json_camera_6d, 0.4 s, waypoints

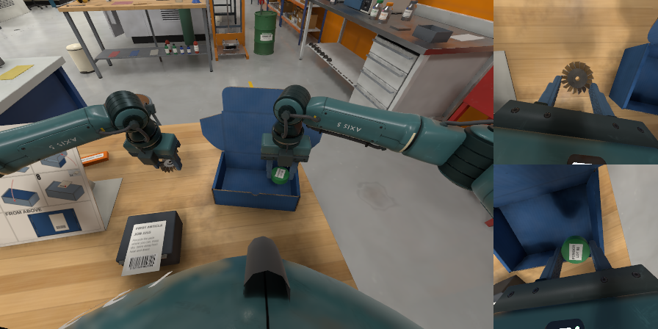R 92 25 544, 1 68 73, 100 6 -7, 48. L -223 1 562, 2 48 88, 100 8 -6, 53. Base. Head 4 47. Camera 531, 0 -68 -73
{"right": {"position": [0.092, 0.025, 0.544], "rotation": [0.095, -0.730, 0.677, 0.995, 0.063, -0.073], "gripper": 0.048}, "left": {"position": [-0.223, 0.001, 0.562], "rotation": [0.095, -0.873, 0.479, 0.995, 0.075, -0.061], "gripper": 0.053}, "base": [0.000, 0.000, 0.000], "head": [0.070, 0.819]}

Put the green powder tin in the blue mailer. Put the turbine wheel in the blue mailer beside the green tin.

{"right": {"position": [0.092, 0.083, 0.604], "rotation": [0.095, -0.728, 0.679, 0.995, 0.061, -0.074], "gripper": 0.039}, "left": {"position": [-0.223, 0.000, 0.562], "rotation": [0.095, -0.873, 0.478, 0.995, 0.075, -0.061], "gripper": 0.044}, "base": [0.000, 0.000, 0.000], "head": [0.069, 0.818]}
